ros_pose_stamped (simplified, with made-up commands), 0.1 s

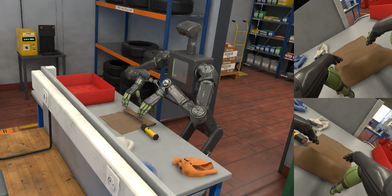R 408 -76 922, 4 18 -98, 99 10 6, 96, tips 20 -10 124, 21 105 124, 4 106 125, -12 108 121, -29 105 102. L 391 71 923, 6 -17 -98, -100 -8 -5, 96, tips 15 12 123, 21 -106 124, 4 -106 125, -12 -107 122, -28 -105 102. Base. Camera 1341 1493 1670, -52 -78 -36, -85 53 8
right_pose: {position: {x: 0.4081, y: -0.0761, z: 0.9221}, orientation: {x: -0.668, y: -0.739, z: -0.082, w: 0.046}}
right_gripper: {position: 0.0960}
right_thumb: {thumb_x: 0.0205, thumb_y: -0.0104, thumb_z: 0.1238}
right_index: {index_x: 0.0209, index_y: 0.1055, index_z: 0.1240}
right_middle: {middle_x: 0.0037, middle_y: 0.1063, middle_z: 0.1255}
right_ring: {ring_x: -0.0123, ring_y: 0.1085, ring_z: 0.1214}
right_little: {little_x: -0.0289, little_y: 0.1049, little_z: 0.1018}
left_pose: {position: {x: 0.3912, y: 0.0711, z: 0.9227}, orientation: {x: 0.731, y: -0.676, z: 0.082, w: 0.043}}
left_gripper: {position: 0.0960}
left_thumb: {thumb_x: 0.0153, thumb_y: 0.0123, thumb_z: 0.1230}
left_index: {index_x: 0.0211, index_y: -0.1057, index_z: 0.1242}
left_middle: {middle_x: 0.0045, middle_y: -0.1063, middle_z: 0.1248}
left_ring: {ring_x: -0.0124, ring_y: -0.1068, ring_z: 0.1218}
left_little: {little_x: -0.0283, little_y: -0.1047, little_z: 0.1020}
base: {forward: 0.0000, left: 0.0000, turn_left: 0.000}

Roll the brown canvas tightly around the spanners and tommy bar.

right_pose: {position: {x: 0.4076, y: -0.0763, z: 0.9201}, orientation: {x: -0.667, y: -0.739, z: -0.083, w: 0.044}}
right_thumb: {thumb_x: 0.0148, thumb_y: -0.0095, thumb_z: 0.1242}
right_index: {index_x: 0.0210, index_y: 0.1028, index_z: 0.1252}
right_middle: {middle_x: 0.0037, middle_y: 0.1036, middle_z: 0.1255}
right_ring: {ring_x: -0.0127, ring_y: 0.1042, ring_z: 0.1214}
right_little: {little_x: -0.0279, little_y: 0.1029, little_z: 0.1034}
left_pose: {position: {x: 0.3909, y: 0.0705, z: 0.9212}, orientation: {x: 0.731, y: -0.676, z: 0.083, w: 0.041}}
left_thumb: {thumb_x: 0.0153, thumb_y: 0.0093, thumb_z: 0.1240}
left_index: {index_x: 0.0211, index_y: -0.1038, index_z: 0.1252}
left_middle: {middle_x: 0.0045, middle_y: -0.1038, middle_z: 0.1258}
left_ring: {ring_x: -0.0124, ring_y: -0.1043, ring_z: 0.1217}
left_little: {little_x: -0.0283, little_y: -0.1027, little_z: 0.1030}
